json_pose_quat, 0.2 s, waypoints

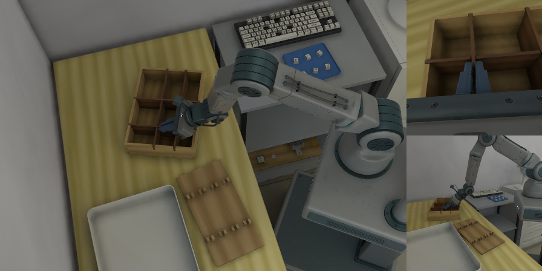R 674 75 66, 76 21 -62, 27 -96 0, 4. Camera 190 741 1451, 22 -43 -87, -92 -38 -5
{"arm": {"position": [0.674, 0.075, 0.066], "rotation": [0.060, -0.892, -0.122, -0.432], "gripper": 0.004}}

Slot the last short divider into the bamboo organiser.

{"arm": {"position": [0.673, 0.075, 0.062], "gripper": 0.014}}
